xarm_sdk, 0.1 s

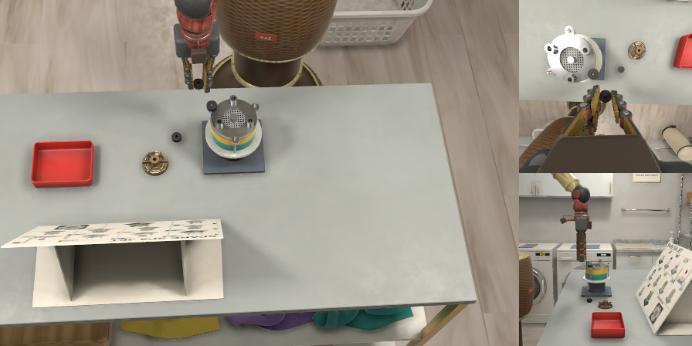R 528 -123 198, 1 0 -100, 29 -96 1, 22. Base. Camera 1419 79 1522, -46 -2 -89, -14 99 5
arm.set_servo_cartesian([527.6, -122.7, 197.9, 179.7, -0.3, 16.7])
arm.set_gripper_position(142)
base.move(0.0, 0.0, 0.0)

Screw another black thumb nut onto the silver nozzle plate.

arm.set_servo_cartesian([531.7, -75.0, 216.6, 180.2, 0.0, 19.7])
arm.set_gripper_position(97)
